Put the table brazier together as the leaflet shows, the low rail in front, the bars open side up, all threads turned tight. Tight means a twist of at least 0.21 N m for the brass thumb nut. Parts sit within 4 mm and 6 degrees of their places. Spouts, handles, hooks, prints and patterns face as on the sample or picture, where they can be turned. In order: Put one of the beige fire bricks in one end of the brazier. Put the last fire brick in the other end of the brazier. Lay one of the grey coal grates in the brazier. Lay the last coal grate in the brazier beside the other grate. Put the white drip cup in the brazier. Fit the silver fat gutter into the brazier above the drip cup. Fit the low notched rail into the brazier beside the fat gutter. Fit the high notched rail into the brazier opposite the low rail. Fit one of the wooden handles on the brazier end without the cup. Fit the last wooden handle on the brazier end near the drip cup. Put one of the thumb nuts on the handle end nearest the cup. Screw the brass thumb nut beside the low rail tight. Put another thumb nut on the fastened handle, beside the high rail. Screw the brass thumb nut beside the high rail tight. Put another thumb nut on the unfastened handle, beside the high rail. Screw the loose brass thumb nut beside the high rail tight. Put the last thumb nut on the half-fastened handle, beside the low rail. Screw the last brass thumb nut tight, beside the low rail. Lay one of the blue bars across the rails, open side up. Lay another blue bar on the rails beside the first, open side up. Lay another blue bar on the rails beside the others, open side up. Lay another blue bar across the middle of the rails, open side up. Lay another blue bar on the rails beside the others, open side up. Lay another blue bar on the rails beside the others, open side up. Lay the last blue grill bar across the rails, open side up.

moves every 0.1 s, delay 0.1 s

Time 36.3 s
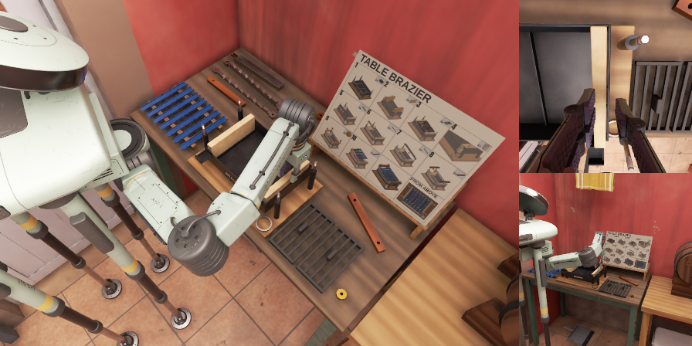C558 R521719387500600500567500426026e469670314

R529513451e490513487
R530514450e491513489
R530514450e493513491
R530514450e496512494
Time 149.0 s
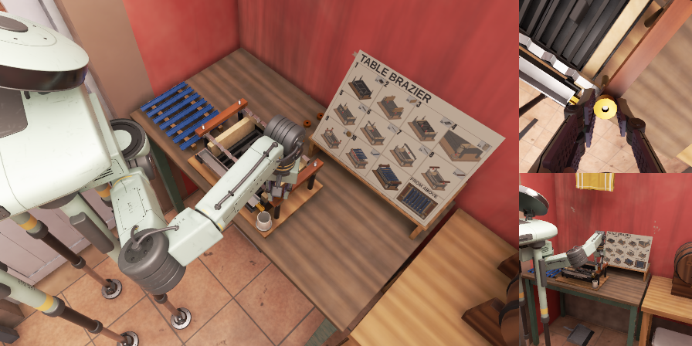C558 R512715369500600500596500471026e450664305

R500500500500556500500e500500500
R500500500500557500500e501504499
R500500500500556500500e501503499
R500500500500556500500e500500500
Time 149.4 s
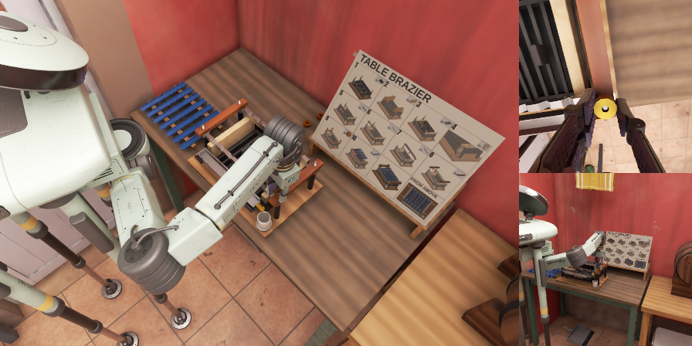C558 R512715369500600500546500411025e450665305

R500500500500555500500e499497501
R500500500500557500500e499499500
R500500500500556500500e499497501
R500500500500556500500e501503499
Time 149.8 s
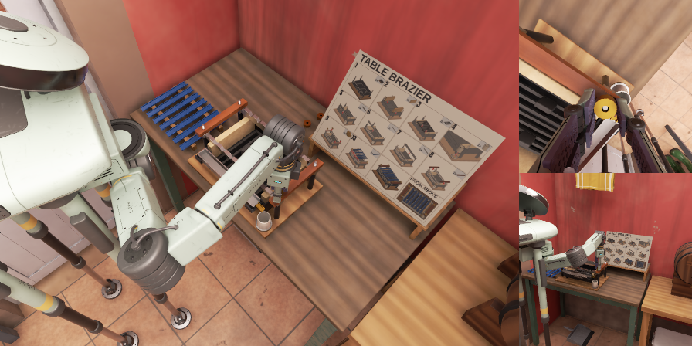C558 R512715369500600500469500405025e449664305

R500500501500557500500
R500500501500557500500e501501500
R500500500500556500500e501501500
R500500500500557500500e503505499
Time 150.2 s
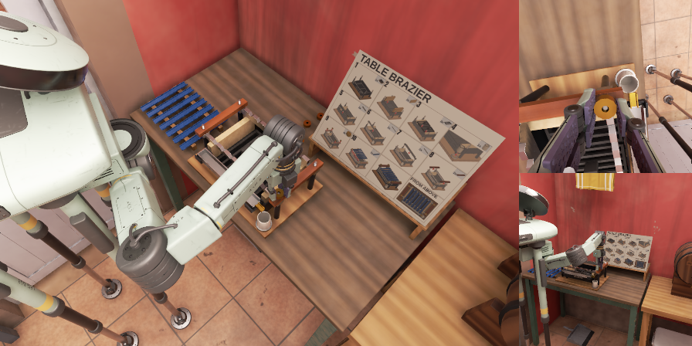C558 R512715370500600500411500455025e449663305

R500500500500557500500
R500500501500548500510e501500501
R500500500500511500508
R499500500500472500500
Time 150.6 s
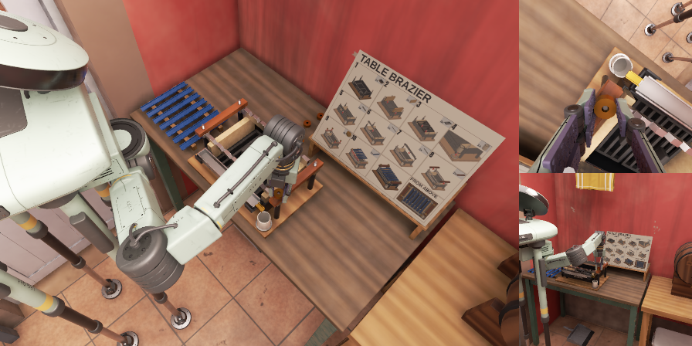C558 R512715370500600500404500529026e449663305

R499500499500449500500
R500500500500444500500e510522497
R500500500500444500500e505508500
R500500500500443500500e502503500
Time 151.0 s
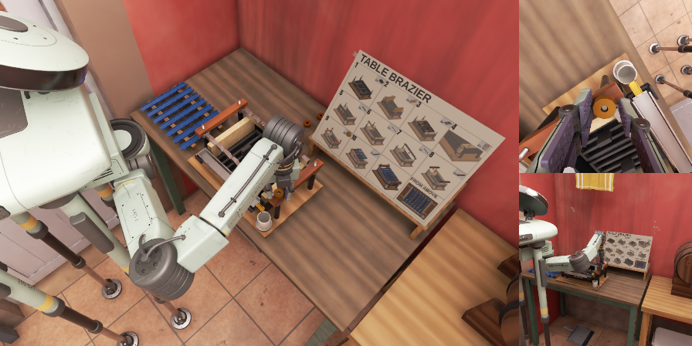C558 R512715370500600500403500476034e453673304

R500500500499444500500e500497501
R500500500500443500500e500500500
R500500499500444500500e499498500
R500500499500444500500e501502500
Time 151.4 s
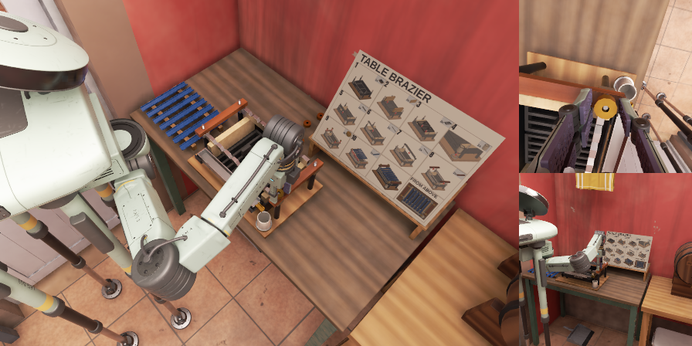C558 R512715370500600500450500414034e453673304

R500500499500443500500e500498501
R501500500500444500500e501502500
R501500500500444500500e500497501
R500500500500444500500e500500500
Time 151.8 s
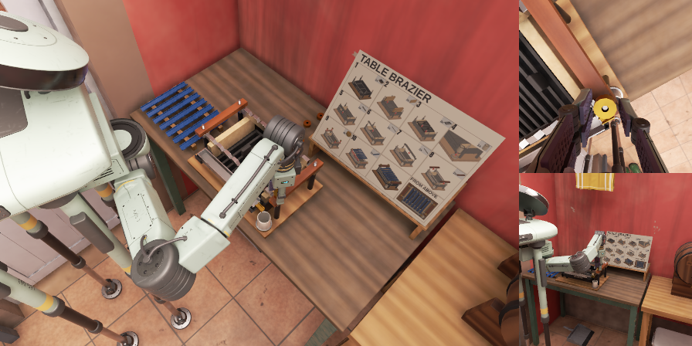C558 R512715369500600500527500404034e453673304

R500500500500443500500e499498500
R500500500500444500500e501501500
R501500500500443500500e500497501
R501500500500444500500e502504500
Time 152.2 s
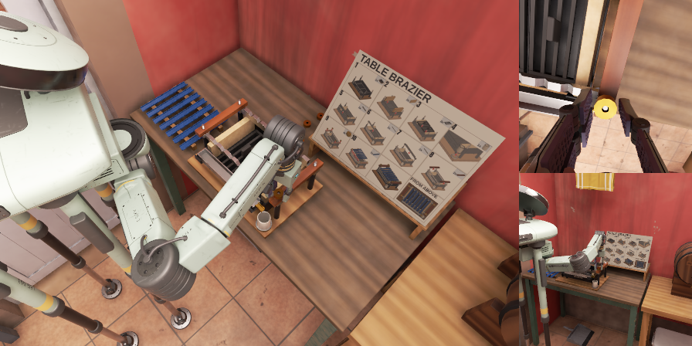C558 R512715369500600500582500443034e453673304

R500500500500444500500e500500500
R500500501500443500500e502503500
R500500501500444500500e499497500
R500501501500446500500e501502500
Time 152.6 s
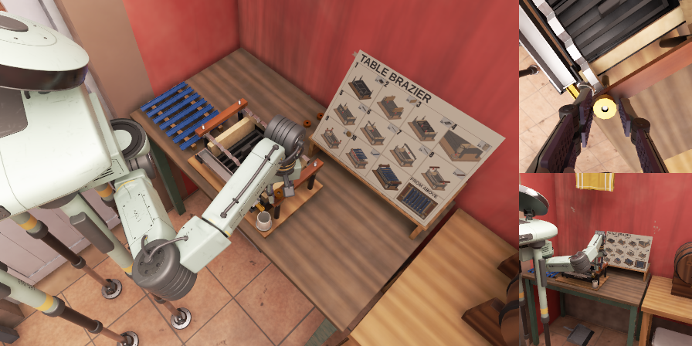C558 R513715369500600500596500527034e454673304

R500500500500466500500
R500500500500486500500
hold
hold
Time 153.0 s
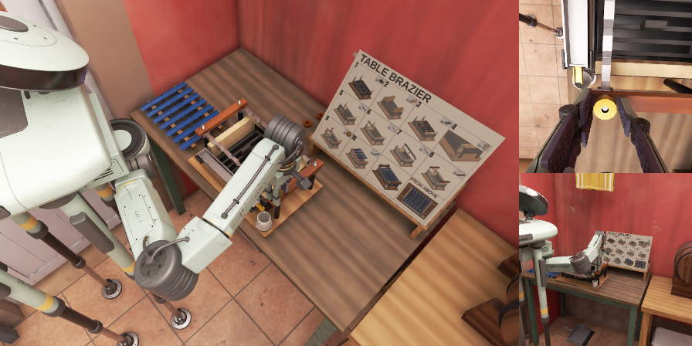C558 R513715369500600500571500571034e454674304

R500500500500522500488e495489501
R500500500500544500500
R500500499500555500500e489477503
R500500499500556500500
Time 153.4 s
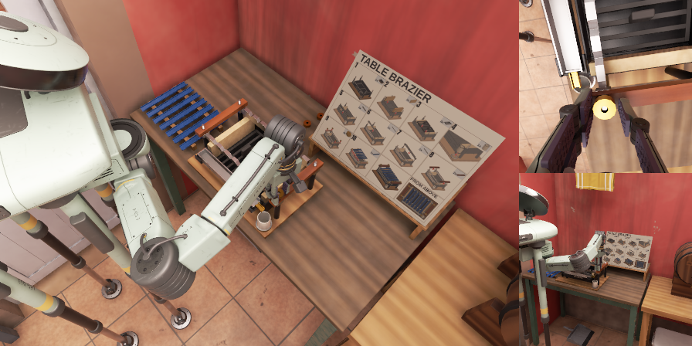C558 R513715370500600500588500547030e453670304

R500500499500557499500e494489502
R500500499500556500500
R500500499500556500495e499499500
R500500499500558500500
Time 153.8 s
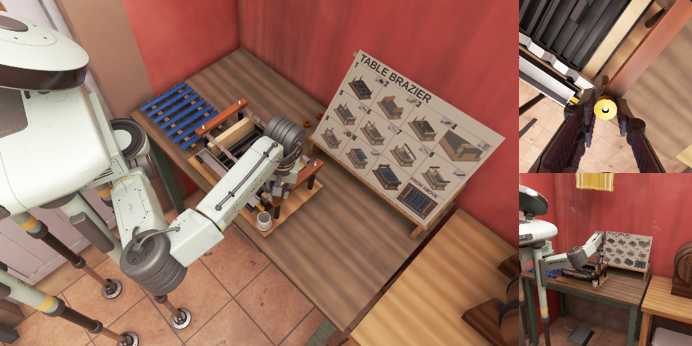C558 R512715369500600500596500472026e450665305

R500500499499557500500e501501500
R499500500499556500500e500500500
R499500500500557500500e501503499
R499500500500556500500e498497500
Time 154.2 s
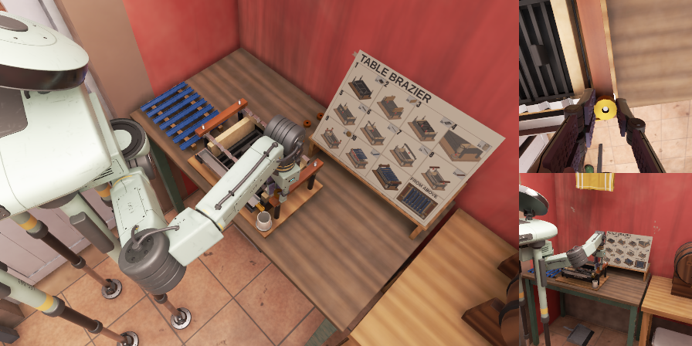C558 R512715369500600500546500411025e450665305

R499500500500557500500e500500500
R499500500500555500500e501502500
R499500500500543500500e503507499
R499500500500527500500
